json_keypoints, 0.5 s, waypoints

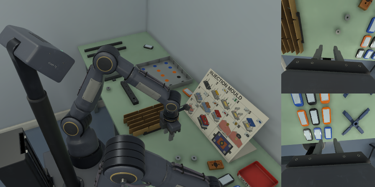R 354 -346 156, 0 0 -100, 0 -100 0, 36. L 442 29 159, 0 0 -100, 0 -100 0, 37. Base. Camera 39 -555 1058, 30 68 -67, 91 -41 0
{"right": {"points": [353.3, -346.0, 276.1, 353.6, -318.4, 156.1, 353.8, -374.0, 156.2]}, "left": {"points": [441.8, 29.6, 278.8, 441.8, 0.6, 159.0, 441.7, 57.4, 158.7]}, "base": [0.0, 0.0, 0.000]}

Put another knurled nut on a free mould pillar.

{"right": {"points": [353.5, -346.2, 276.0, 353.9, -318.6, 155.9, 354.1, -374.3, 156.1]}, "left": {"points": [475.7, -37.7, 201.5, 475.8, -72.0, 81.7, 475.6, -4.2, 81.4]}, "base": [0.0, -0.1, 0.000]}
